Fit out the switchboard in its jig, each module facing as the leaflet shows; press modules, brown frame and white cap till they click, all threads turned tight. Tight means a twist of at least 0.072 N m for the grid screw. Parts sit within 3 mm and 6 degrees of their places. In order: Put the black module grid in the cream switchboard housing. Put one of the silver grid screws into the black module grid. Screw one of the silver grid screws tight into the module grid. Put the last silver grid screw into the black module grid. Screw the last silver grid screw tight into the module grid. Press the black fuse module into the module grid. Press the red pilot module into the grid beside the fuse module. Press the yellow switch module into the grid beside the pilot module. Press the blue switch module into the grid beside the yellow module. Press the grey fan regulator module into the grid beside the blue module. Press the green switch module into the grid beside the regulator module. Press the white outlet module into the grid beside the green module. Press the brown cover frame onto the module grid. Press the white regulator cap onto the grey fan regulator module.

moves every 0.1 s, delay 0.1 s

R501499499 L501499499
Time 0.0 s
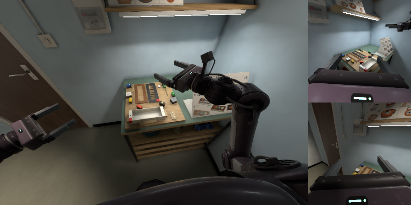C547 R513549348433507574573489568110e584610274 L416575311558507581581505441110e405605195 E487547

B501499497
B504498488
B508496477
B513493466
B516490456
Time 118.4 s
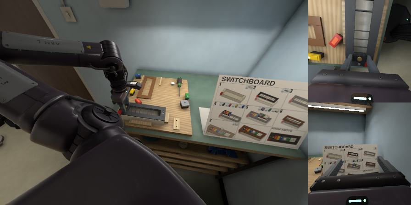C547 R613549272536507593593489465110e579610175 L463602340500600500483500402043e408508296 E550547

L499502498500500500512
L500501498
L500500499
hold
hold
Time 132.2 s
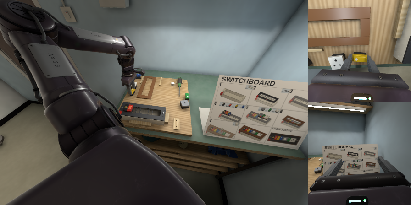C547 R613549272536507593593489465110e578610174 L464609381499600499472499404043e425511324 E550547

L501459495501500500500
L502452489503499500500
L506461477512498500500e485481463
L508476465520497500500e473490450
L510486455518497499500e470504455
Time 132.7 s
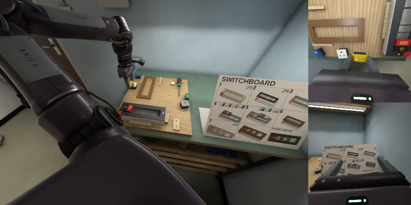C547 R613549272536507593593489465110e578610174 L466589375499599513474512404043e422501312 E550547

L512494447508496498500e475511469
L512501444494496498500e485511488
L512505443481496499500e497506505
L510508451479497500500
L507508463486498500500
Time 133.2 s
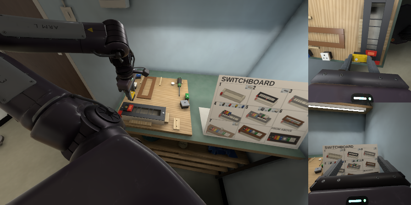C547 R613549272536507593593489465110e578610175 L472588347500600509481509402043e411505298 E550547

L504509476493499500500
L501511488
L500510495
hold
hold
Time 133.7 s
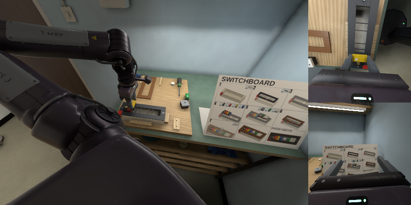C547 R613549272536507593593489465110e578610175 L474593338500600500482500402043e411506301 E550547

L500499499500499500500
hold
hold
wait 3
L500505499
L500510499
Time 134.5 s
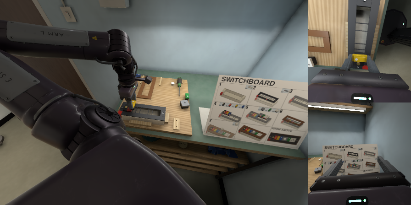C547 R613549272536507593593489465110e578610175 L474593338500600500483500401043e411506301 E550547

L500511499
L500509500
L500509499
L500510499
L499511499
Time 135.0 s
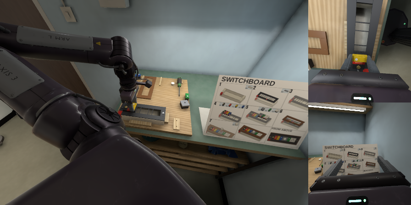C547 R613549272536507593593489465110e578610175 L474599338500600500483500401043e411508304 E550547

L499512499
L499512499
L499514498
hold
hold
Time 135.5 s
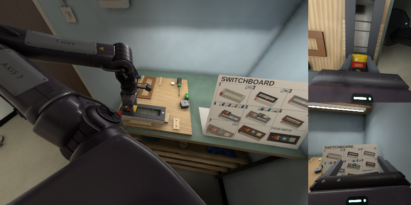C547 R613549272536507593593489465110e578610175 L474603339500600500483500401044e412509307 E550547

L499504499
L499500499
L499497499500501500500
L499495499
hold
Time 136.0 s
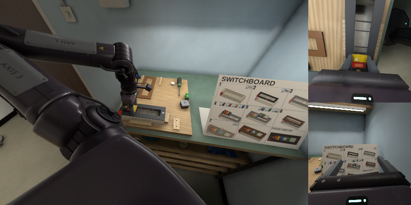C547 R613549272536507593593489465110e578610175 L474603338500600500483500401043e411508305 E550547

hold
hold
L500498499
hold
hold
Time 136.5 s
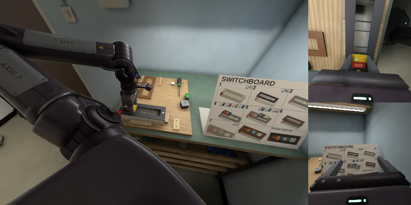C547 R613549272536507593593489465110e578610175 L474602338500600500483500402043e411508305 E550547

L500501498
L500503498500500500512
L500502499
hold
hold
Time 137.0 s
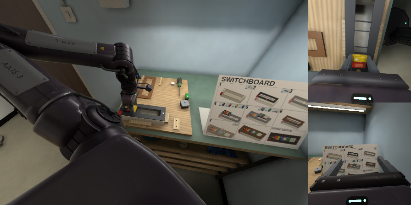C547 R613549272536507593593489465110e578610175 L474603338499600500483500402043e412509306 E550547

hold
hold
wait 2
L499488500500499500500
L499477504501497499503
L498477521505487499500
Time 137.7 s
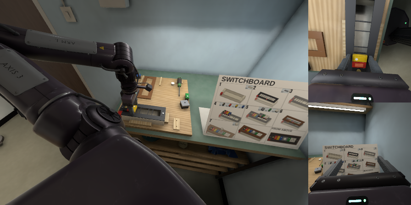C547 R613549272536507593593489465110e578610175 L474601338500600500483500401055e412508305 E550547

L497482541509476498500
L497487556514470496500
L497491562518467495500
L496493563517466493500
L496494562514466491500
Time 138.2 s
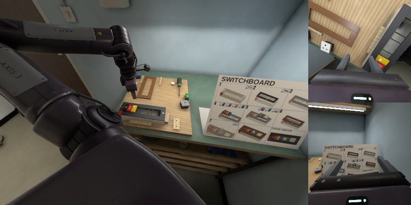C547 R613549272536507593593489465110e578610175 L473593362501598520528519406058e412508307 E550547

L496496561509466490500
L496498560505466489500
L496500559501467489500
L496501555498469490500
L496503541495475492500
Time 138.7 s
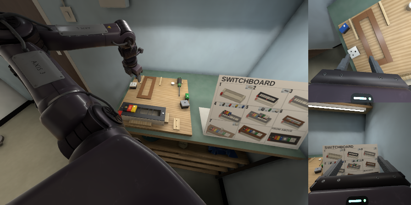C547 R613549272536507593593489465110e578610175 L471591396500594533582519445058e418516321 E550547

L497504527493481495500
L497503521493485497500e530496520
L497503519493486497500e536486517
L499501520492486497500e542484516
L499502521492486497500e550488518
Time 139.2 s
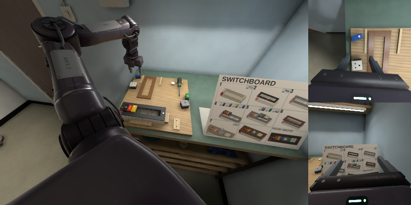C547 R613549271536507593593489465110e579610174 L469593413499598520597505478058e434517335 E550547

L498503521491486498500e556497519
L498503521491486499500e561509520
L499504520492486499500e557523519
L499509518494487499500e545532516
L499513514497491499500e526531511
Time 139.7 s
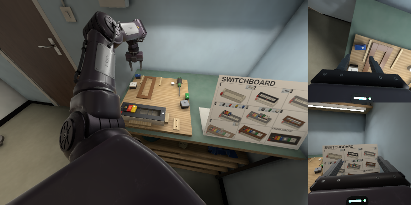C547 R612549271536507593593489465110e578610174 L468595426500600503600500505058e463519345 E550547

L499516506499496500500e509518505
L499513500500498500500e500507502
Le499503501
L499500498
hold
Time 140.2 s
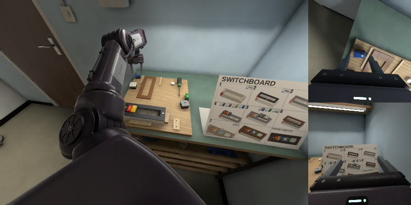C547 R612549271536507593593489465110e578610174 L468602430500600499599500514058e469527347 E550547

hold
L500507497e498499500
L500514497e495499500
L500515497e496501500
L499513498501499500500
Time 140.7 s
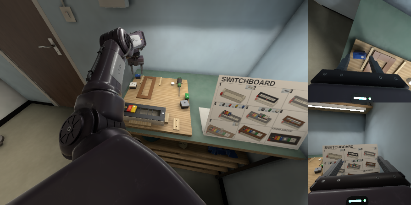C547 R612549271536507593593489465110e578610174 L468606430500600500599500514058e468527347 E550547

L500507498
hold
hold
L500498498500500500460
L500498498500500500460
L500499498500501500460
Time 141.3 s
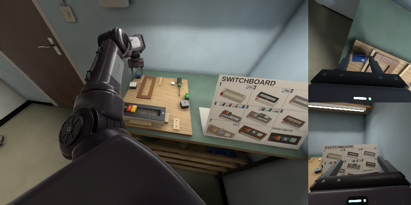C547 R612549271536507593593489465110e578610174 L468609430500600500599500515058e467527347 E550547

hold
L500498498500500500460
L500498498500500500490
L500499498500500500490
L499499498501500500490
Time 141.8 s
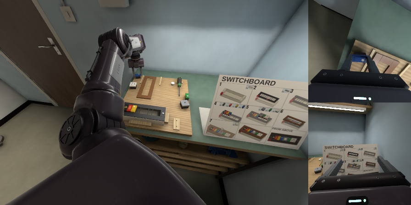C547 R612549271536507593593489465110e578610174 L468609430500600500599500515043e467527347 E550547

hold
hold
L500498498
hold
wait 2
L500485498
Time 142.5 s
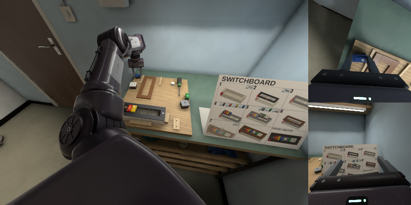C547 R612549271536507593593489465110e578610174 L468609430500600501599500515043e466526347 E550547

L500470497500499500500
L501456491501497500500
L501451485503494500500
L502464478506491499500
L501484473508490499500e455476481
